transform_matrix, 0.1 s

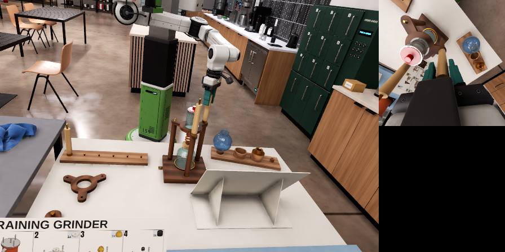R 370 500 374, 0 0 -100, -99 17 0, 35. Base. Camera 1464 766 818, -85 -26 -47, -37 92 15
matrix: -0.167 -0.986 0.000 0.370 -0.986 0.167 -0.001 0.500 0.001 -0.001 -1.000 0.374; gripper: 0.035
base: 0.000 0.000 0.000

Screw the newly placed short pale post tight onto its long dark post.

matrix: -0.050 -0.999 0.000 0.370 -0.999 0.050 -0.001 0.500 0.001 -0.001 -1.000 0.375
